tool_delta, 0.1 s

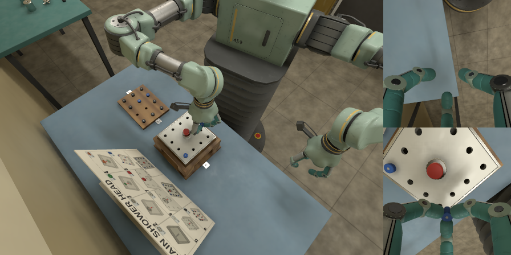R 30 663 368, 0 100 0, 53 0 85, 11, tips 0 -14 132, 12 7 132, -12 6 132. L 354 649 221, 0 100 0, 46 0 89, 39, tips 0 27 146, 24 -14 147, -24 -14 147. Base. Camera 818, -1 88 48, 100 1 0

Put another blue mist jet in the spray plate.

R471498520500499499489t500505497i492495495m507496495 L501500500500500500501t500500500i500500500m500499500 B500500500
